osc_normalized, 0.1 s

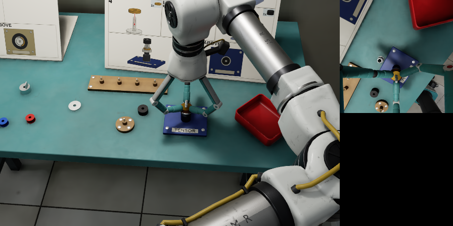R 524 -390 908, 0 0 -100, -99 12 0, 16, tips 0 -14 166, 13 7 167, -13 7 167. Base. Camera -38 -342 1622, 62 -1 -78, -4 -100 -1

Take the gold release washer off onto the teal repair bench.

[0.001, 0.000, 0.010, 0.000, 0.000, 0.000, 0.99, 0.000, 0.000, 0.000, 0.000, 0.000, 0.000, 0.000, 0.000, 0.000, 0.000, 0.000, 0.000]
